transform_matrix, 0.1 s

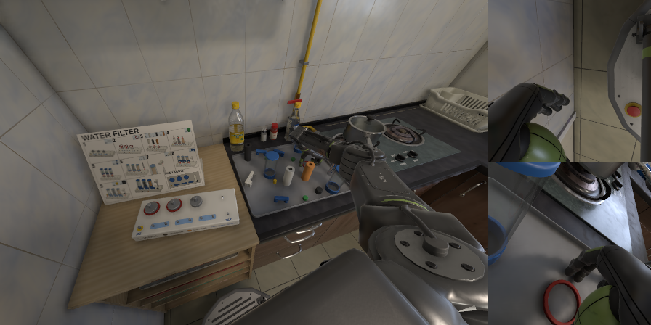R 494 -593 839, -4 1 -100, -25 -97 0, 68, tips 15 5 125, 24 89 125, 6 89 125, -10 40 66, -22 39 59. L 28 257 487, -76 -24 -61, -39 -59 71, 96, tips 15 12 123, 21 -106 124, 4 -106 125, -13 -107 122, -28 -104 102. Base. Head -25 45. Camera 95 -35 1443, 64 -30 -71, -42 -91 0
right matrix: 0.967 -0.253 -0.038 0.494 -0.253 -0.967 0.006 -0.593 -0.039 0.004 -0.999 0.839; gripper: 0.068; thumb: 0.015 0.005 0.125; index: 0.024 0.089 0.125; middle: 0.006 0.089 0.125; ring: -0.010 0.040 0.066; little: -0.022 0.039 0.059
left matrix: 0.526 -0.386 -0.758 0.028 -0.774 -0.587 -0.238 0.257 -0.353 0.712 -0.607 0.487; gripper: 0.096; thumb: 0.015 0.012 0.123; index: 0.021 -0.106 0.124; middle: 0.004 -0.106 0.125; ring: -0.013 -0.107 0.122; little: -0.028 -0.104 0.102
base: 0.000 0.000 0.000
head: -0.436 0.785

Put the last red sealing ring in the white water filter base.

right matrix: 0.967 -0.253 -0.036 0.494 -0.253 -0.967 0.014 -0.592 -0.038 -0.005 -0.999 0.835; gripper: 0.069; thumb: 0.015 0.004 0.125; index: 0.024 0.088 0.125; middle: 0.006 0.088 0.126; little: -0.021 0.040 0.059
left matrix: 0.525 -0.386 -0.758 0.028 -0.774 -0.587 -0.238 0.256 -0.353 0.712 -0.607 0.487
head: -0.434 0.785
